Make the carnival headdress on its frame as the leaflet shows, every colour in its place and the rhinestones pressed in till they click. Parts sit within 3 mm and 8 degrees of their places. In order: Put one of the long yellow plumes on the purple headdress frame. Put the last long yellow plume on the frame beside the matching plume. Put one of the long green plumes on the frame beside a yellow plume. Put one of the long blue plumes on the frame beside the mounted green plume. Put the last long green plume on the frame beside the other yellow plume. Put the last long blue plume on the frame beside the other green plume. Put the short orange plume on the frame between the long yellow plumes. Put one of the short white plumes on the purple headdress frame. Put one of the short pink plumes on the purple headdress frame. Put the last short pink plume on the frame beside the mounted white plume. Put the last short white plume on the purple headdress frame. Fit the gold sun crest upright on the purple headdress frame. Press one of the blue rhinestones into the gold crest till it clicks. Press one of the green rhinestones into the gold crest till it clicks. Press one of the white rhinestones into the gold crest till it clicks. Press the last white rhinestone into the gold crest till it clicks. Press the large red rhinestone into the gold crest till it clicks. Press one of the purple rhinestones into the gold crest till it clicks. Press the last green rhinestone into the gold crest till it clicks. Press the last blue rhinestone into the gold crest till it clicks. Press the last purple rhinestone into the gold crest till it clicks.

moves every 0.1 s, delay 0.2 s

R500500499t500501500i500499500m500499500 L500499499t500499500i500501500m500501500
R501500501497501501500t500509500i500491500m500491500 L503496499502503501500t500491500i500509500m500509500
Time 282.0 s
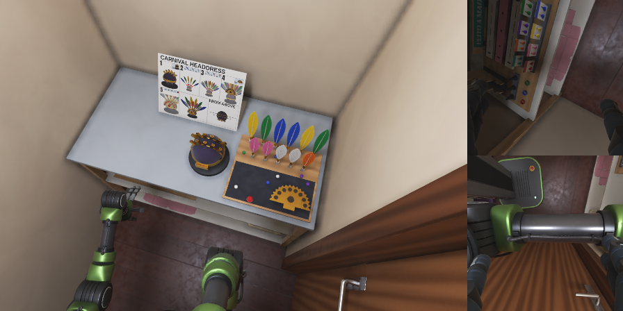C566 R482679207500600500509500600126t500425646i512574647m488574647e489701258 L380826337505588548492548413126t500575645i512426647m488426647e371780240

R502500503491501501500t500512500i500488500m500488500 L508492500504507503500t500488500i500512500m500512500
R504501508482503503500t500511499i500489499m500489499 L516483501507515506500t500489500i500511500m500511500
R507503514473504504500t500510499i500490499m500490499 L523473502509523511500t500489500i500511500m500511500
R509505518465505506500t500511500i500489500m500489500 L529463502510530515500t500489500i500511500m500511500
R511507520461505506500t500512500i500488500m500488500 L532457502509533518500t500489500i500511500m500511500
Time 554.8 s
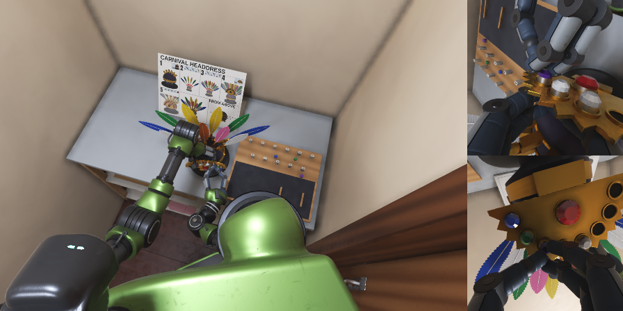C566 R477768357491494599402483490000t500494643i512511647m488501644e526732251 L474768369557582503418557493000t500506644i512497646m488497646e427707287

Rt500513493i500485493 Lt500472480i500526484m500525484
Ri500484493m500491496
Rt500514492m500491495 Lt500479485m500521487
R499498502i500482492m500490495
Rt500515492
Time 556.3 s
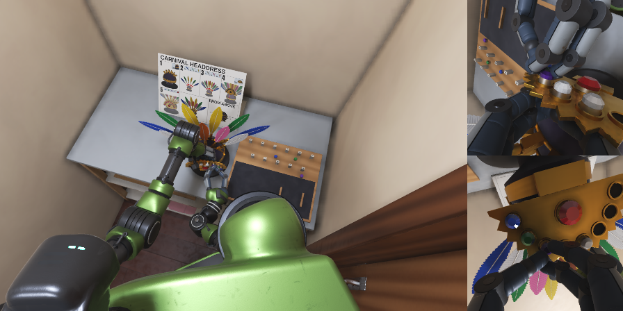C566 R477768357490494599402483489000t500495643i512512647m488499644e526732251 L474768369557582503418557493000t500499640i512500645m488503643e427707287

R500498505t500522486m500485491 L498501492
R500498508t500523486i500474487 L498501489
R500498509 L498502487
R500497511t500523485i500472486m500484490 L499502486
R500497511501501500500 L499502486
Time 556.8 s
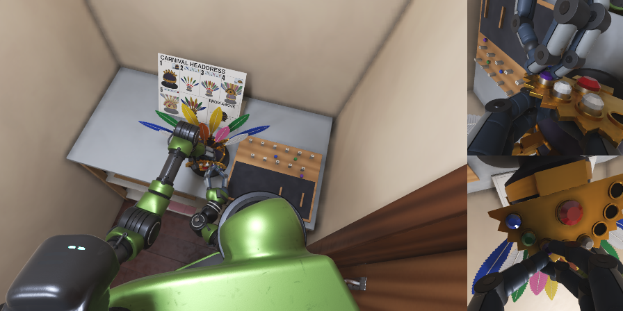C566 R477768358490494599402483489000t500497642i512513647m488499644e526732251 L474767369557582504419558493000t500498640i512499645m488503643e427708286

Rt500523484i500470485m500483489
hold
R499497509t500524484i500468485m500482489
R498498505 L499502490
R497498500 L499502494
R497498498 L499502498
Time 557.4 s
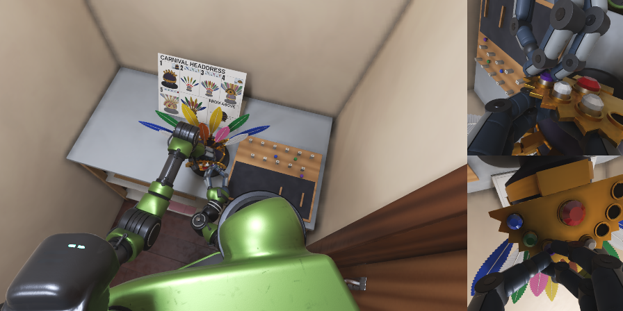C566 R478768358489494599402483488000t500498641i512515646m488498643e526731250 L474767369558582505419558494000t500498640i512499645m488503643e427709285

R498498496 L499501500
R499498496 L499500500
Rt500524484i500470485m500485490 L498500500i500522486
Rt500519488i500475488m500489493
Rt500522486i500472487m500486492
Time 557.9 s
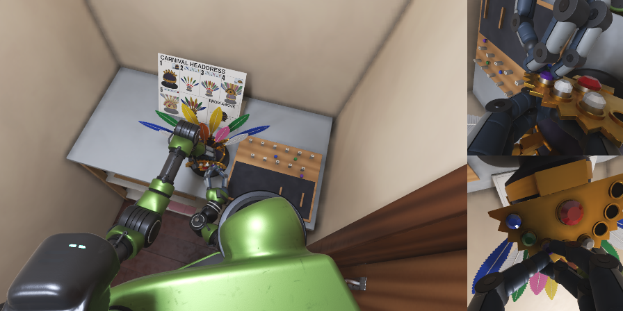C566 R477768358490494599402483489000t500496642i512513647m488497643e526732251 L474768369557582503418557493000t500498640i512501644m488503643e428707287

Rt500525483i500470484m500484489
Rt500526482m500483489
R499499497t500517489i500478489m500492494 Lt500481487i500519488m500517489
R499499496t500498499i500494496m500509501 Lt500487491i500515491m500513492
R498499496t500484503i500506499m500521504 Lt500492495i500510495m500508496
R498499495t500482503i500508499m500520503 L500499498t500497498i500505497m500503498
R498499493500502500500t500486503i500509500 Lt500503501i500501500m500499501
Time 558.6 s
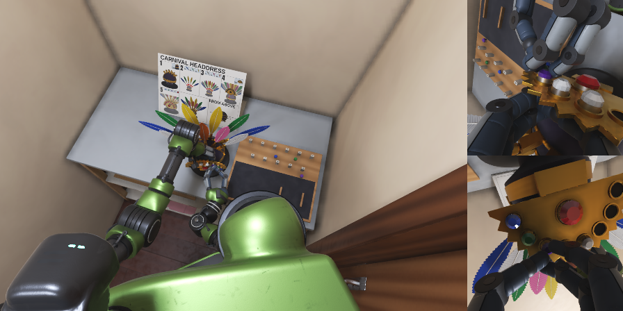C566 R477768357490494599402483489000t500495642i512512647m488502643e526732251 L474768369557582503418557493000t500499640i512501644m488503643e428707288

R498499490500504500500i500505501 Lt500508503i500496502m500494503
R497499485i500502501
R499500481500502500500 Lt500507502i500496501
R511500484500505506500
R526501492501511513500 Lm500495501
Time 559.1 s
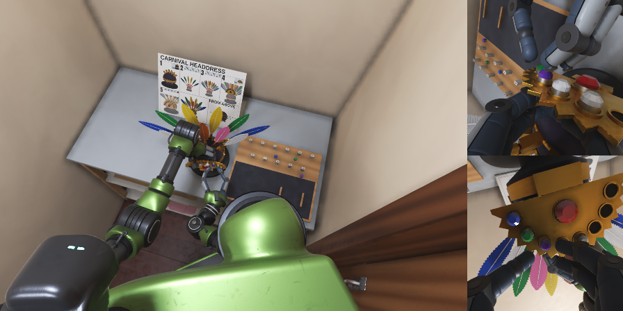C566 R476768353494494600402483493024t500479645i512521647m488520646e528732253 L474768369557582503418557493000t500503641i512499646m488500645e428707288

R542502500503518522500
R551504505504523528500 Lt500507503m500494502
R552506509504527532500
R550507511503528533500
R546507513502528533500 Lt500507502i500496501
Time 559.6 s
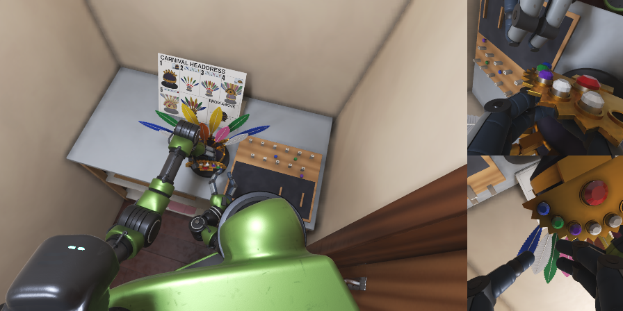C566 R492769352518492598411457513025t500479645i512521647m488520646e527731250 L474768369557582503418557493000t500503640i512499645m488500645e428707288

R544507513502527533500 Li500496502
R542508514503528532500 Lm500499500
R540508515503528532500 Lt500489495i500508496m500510495
R538508516503528532500 Lt500476486i500519488m500520488
R537508516503528532500 Lt500472481i500524484m500524485
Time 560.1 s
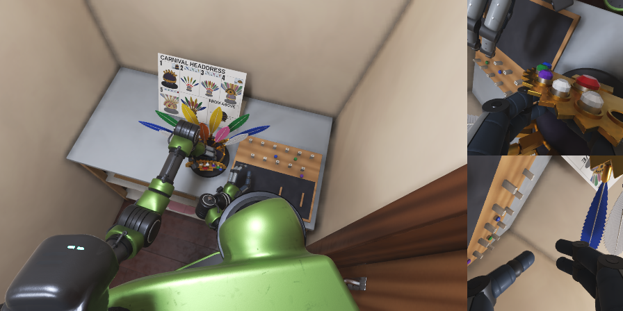C566 R513773358558508581455420540025t500479645i512521647m488520646e517733250 L474768369557582503418557493000t500510642i512496647m488495647e428707288

R536508516503529531500 Lt500482489i500517490m500517490
R535508516502529531500 Lt500490495i500511495m500510495
R534508517502529531500 Lt500496499i500506498m500505498
R534508517503529531500 Lt500501501i500501500m500501500
R534508517503530530500 Lt500507503i500497502m500496502
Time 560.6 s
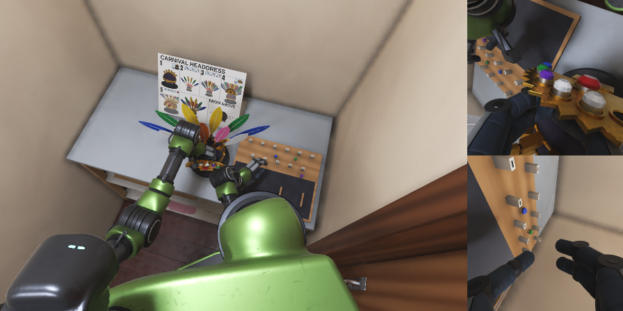C566 R530778365576539552516411543025t500479645i512521647m488520646e508735261 L474768369557582503418557493000t500500638i512501644m488502643e428707288

R534508517503531529500 Lt500509504i500495503m500494503
R533508517503531529500 Li500495502
R533508516503531529500
R533508516503531529500
R533508516503532528500 Lt500489494i500509495m500509495
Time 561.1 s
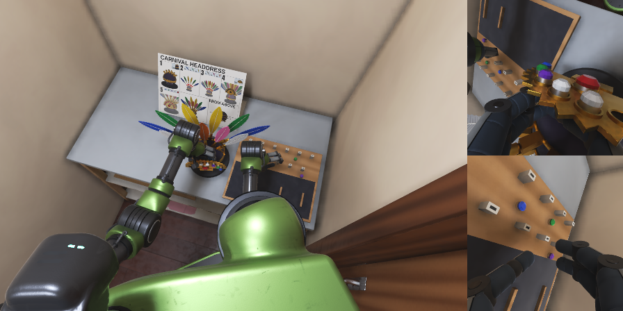C566 R546783372568571519569430518025t500479645i512521647m488520646e509734281 L474768369557582503418557493000t500507642i512497646m488496647e428707287

R534508516503532528500 Lt500477486i500519489m500520489
R534509515504532528500 Lt500473481i500524485m500524485
R533508513504531527500 Lt500482489i500517490m500517490
R531507511504528525500 Lt500490494i500511494m500510494
R526505508504523521500 Lt500496499i500505498m500505498
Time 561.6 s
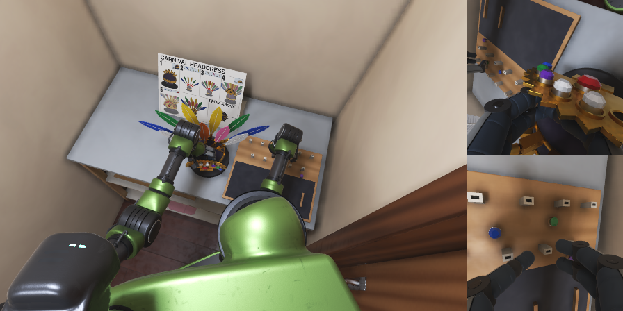C566 R559788379539592498590462479025t500479645i512521647m488520646e519729296 L474768369557582503418557493000t500500638i512501643m488502644e428707287

R520504505503517516500 Lt500502501i500501500m500500501
R511510501502510509500 Lt500507503i500496502m500496502
R504515499 Lt500509504i500494503m500494503
R500513499
R499506499 Lm500495502
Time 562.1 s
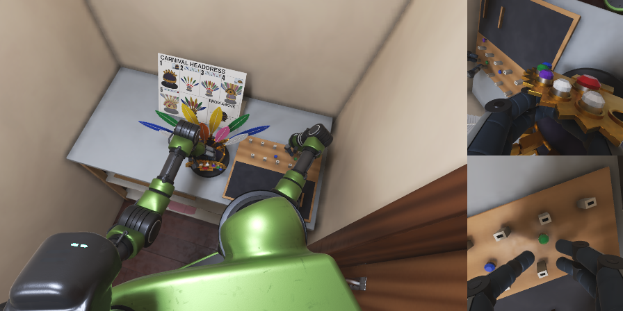C566 R569792382508600495585490448025t500479645i512521647m488520646e532723304 L474768369557582503418557493000t500502639i512500645m488500645e427707287

hold
Lt500489494i500509495m500509495
Lt500476486i500519489m500520488
Lt500473481i500524485m500524484
R500500498t500504500i500495499m500497500 Lt500483489i500516490m500516490
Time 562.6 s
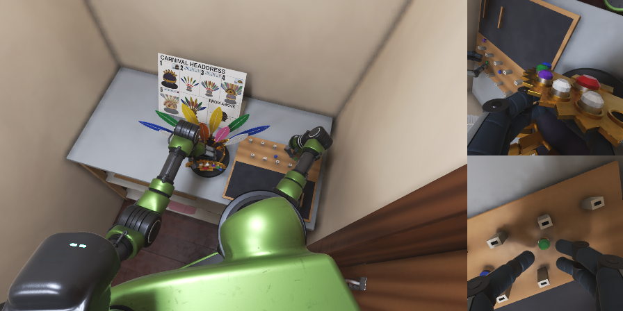C566 R569795382507600495585491448025t500479645i512521647m488520646e532723304 L474768369557582503418557493000t500505640i512498645m488498645e427707287

R499504498i500494499m500496500 Lt500491495i500510494m500510495
R499508498t500504500i500494500 Lt500497499i500505498m500505499
R499508498t500504500i500496500m500496500 Lt500503502i500500501m500500501
Rt500504500i500496500m500496500 Lt500508504i500496503m500496503
R500501499t500504500i500495500m500496500 Lt500509504i500495503m500494503
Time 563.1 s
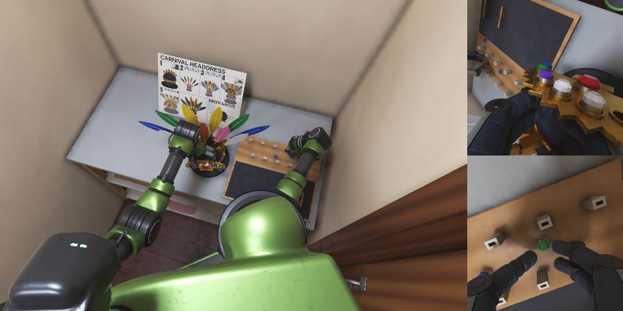C566 R569797382508600495585491448016t500483645i512515647m488517646e532723305 L474768369557582503418557493000t500501638i512500644m488501644e427707287

R500500499t500504500i500495500m500496500 Lt500508503i500495502m500495502
Rt500504500i500495500m500496500
Rt500504500i500495500m500496500 Lt500497499i500503498m500503498
Rt500499500i500501500m500496500 Lt500482491i500514492m500515492
Rt500499500i500501499m500496500 Lt500472482i500523485m500524485
